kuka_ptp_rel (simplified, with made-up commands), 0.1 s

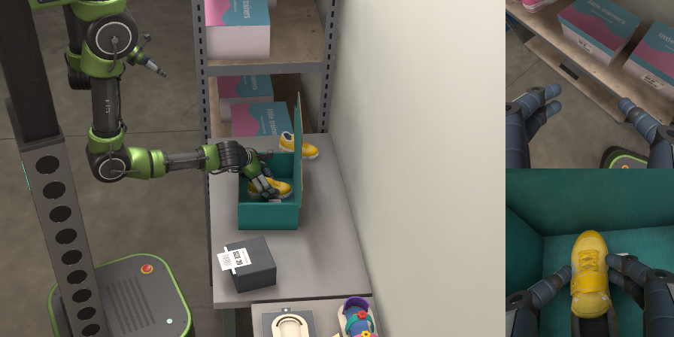R joints 2 -14 94 41 -41 76, 508 -223 37, 54 -25 -81, -41 -91 0, 39, tips 0 -28 145, 12 26 146, -12 30 147. L joints 66 -8 96 53 -100 28, 370 490 87, 62 16 -77, 26 -97 0, 70, tips 0 44 146, 12 -43 147, -12 -43 147. Torso joints 763. Base. Camera -181 -1601 1438, 31 69 -65, 91 -41 0

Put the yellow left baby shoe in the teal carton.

R: GRIP(38.5)
R: SET_thumb({thumb_x 0.0, thumb_y -4.1, thumb_z 0.0})
R: SET_index({index_x 0.0, index_y 3.0, index_z 0.0})
R: SET_middle({middle_x 0.0, middle_y 4.0, middle_z 0.0})
L: GRIP(70.7)
